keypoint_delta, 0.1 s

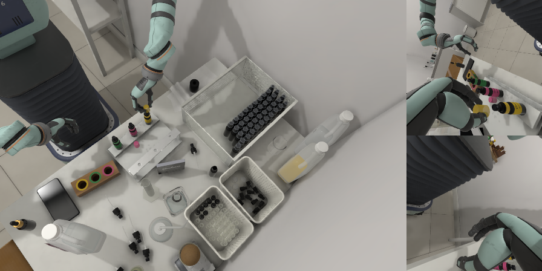R -359 836 326, 29 95 -12, 19 6 98, 38, tips 13 14 105, 20 64 106, 5 65 105. L -115 783 424, 21 94 -27, 80 0 60, 11, tips 13 -28 104, 20 -52 105, 5 -52 105. Base. Camera 928, 9 92 38, 100 -9 0

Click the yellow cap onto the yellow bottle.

R500500500499500496501501505t500500500i500500500m500500500 L496505505488502491505502506t501490497i499505499m500506498 B500500500
